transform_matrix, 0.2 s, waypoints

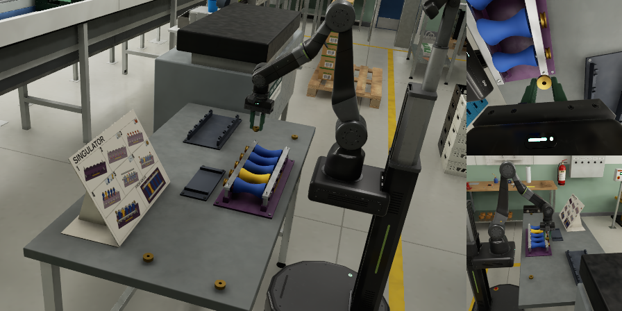R 434 -33 143, 0 0 -100, 100 -9 0, 29. Base. Camera 82 1790 916, 21 -87 -44, -96 -28 9
matrix: 0.090 0.996 0.000 0.434 0.996 -0.090 0.003 -0.033 0.003 0.000 -1.000 0.143; gripper: 0.029
base: 0.000 0.000 0.000

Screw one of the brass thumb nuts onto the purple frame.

matrix: 0.091 0.996 -0.001 0.433 0.996 -0.091 0.003 -0.036 0.003 -0.001 -1.000 0.124; gripper: 0.000
